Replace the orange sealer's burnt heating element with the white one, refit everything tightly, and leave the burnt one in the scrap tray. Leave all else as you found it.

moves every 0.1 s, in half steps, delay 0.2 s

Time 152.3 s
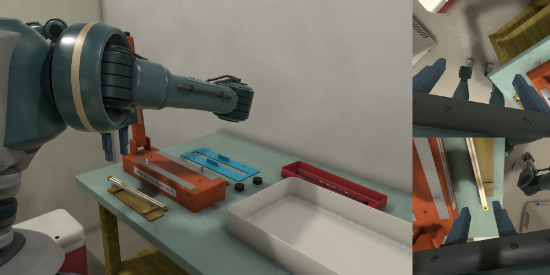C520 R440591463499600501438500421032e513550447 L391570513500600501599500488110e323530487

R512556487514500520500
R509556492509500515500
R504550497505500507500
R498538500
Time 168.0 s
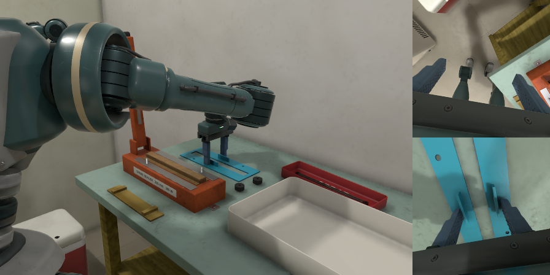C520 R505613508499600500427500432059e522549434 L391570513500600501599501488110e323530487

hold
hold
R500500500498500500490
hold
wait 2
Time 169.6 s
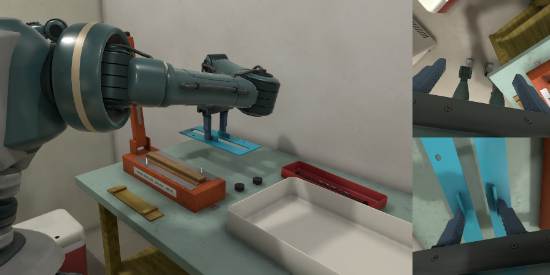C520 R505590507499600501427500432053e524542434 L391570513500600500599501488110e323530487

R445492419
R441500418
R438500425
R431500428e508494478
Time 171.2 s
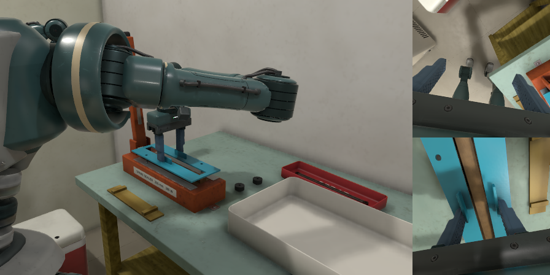C520 R474594470500600500426500432053e530541420 L391570513500600501599501488110e323530487

R500508500
R500508500
R500510500
R500510500
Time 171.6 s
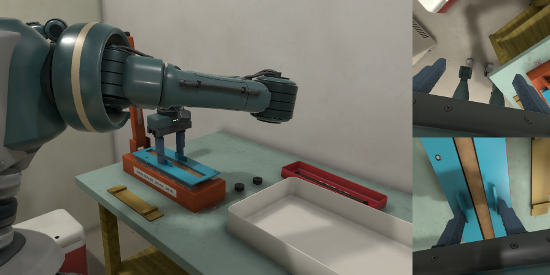C520 R474596471500600500426500432053e530541420 L391570513500600501599501488110e323530487

hold
hold
hold
hold
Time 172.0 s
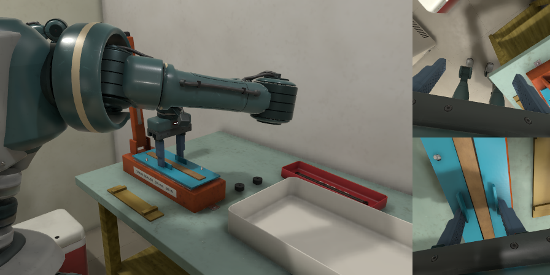C520 R474598471499600500426500432053e530542420 L391570513500600501599501488110e323530487

R500502498
R500508498500500500513
R500508500
hold
hold
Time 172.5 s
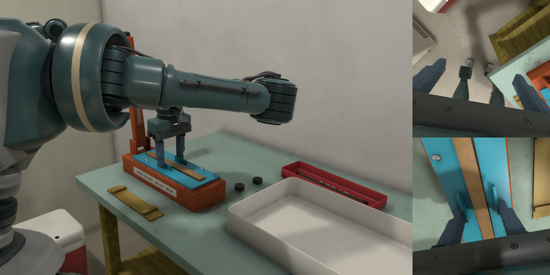C520 R474599470500600500426500432053e530542419 L391570513500600501599501488110e323530487

hold
hold
hold
hold
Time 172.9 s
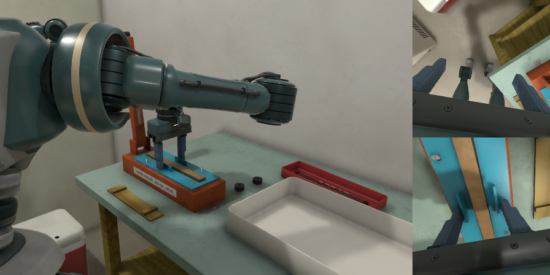C520 R474599471500600500426500432066e530542420 L391570513500600501599500488110e323530487

R500482500
R502462500500498500500
R510452498500492500500
R516454497500484500476
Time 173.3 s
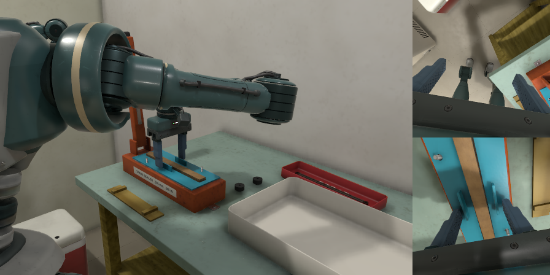C520 R474598471499600500426500432066e530542420 L391570513500600501599501488110e323530487

R524472495500474500500
R531490494500466500500
R533498493500464500500
R534500495500466500500
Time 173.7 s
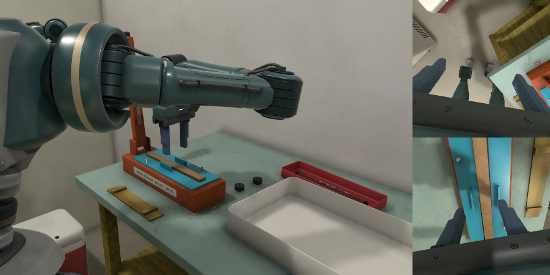C520 R478588470499600501438500422050e531538417 L391570513500600501599500488110e323530487

R532500496500466500500
R533500493500464500500
R533502493500464498500
R533502493500466498500
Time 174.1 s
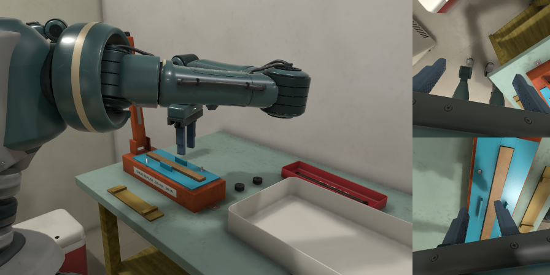C520 R486588469499600501461500408042e533536410 L391570513500600501599500488110e323530487

R533500493500466500500
R531498494498464500500
R532500496500464500500
R534500495500466500500
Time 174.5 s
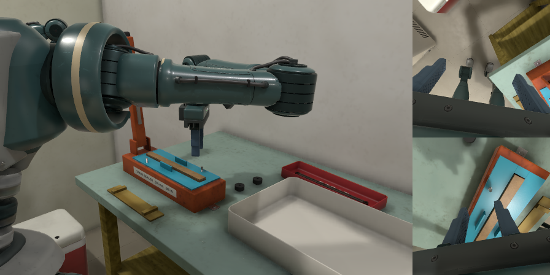C520 R492588467499600500484500401042e534533404 L391570513500600501599500488110e323530487

R533500493500466500500
R533500493500464500500
R531500494500464500500
R531500494500466500500
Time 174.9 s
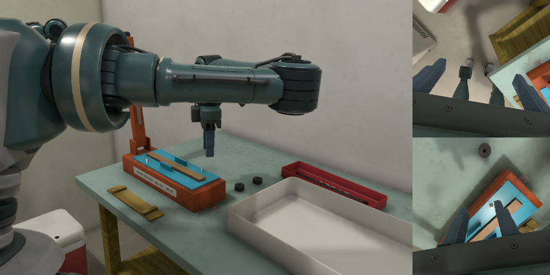C520 R501588466499600500514500401042e534531399 L391570513500600501599500488110e323530487

R533500493500464498500
R533500493500464498500
R534500495500466500500
R531500494498466500500
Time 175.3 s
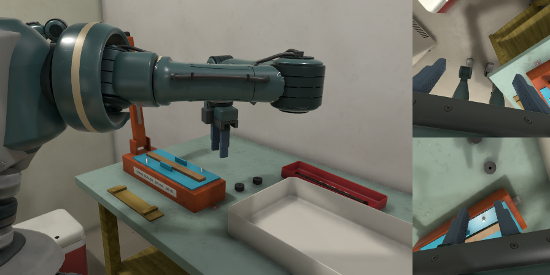C520 R508588464499600500540500409042e534529395 L391570513500600501599500488110e323530487

R533502493498464500500
R533506493500466500500
R531514494500466500500
R529522494500468500500
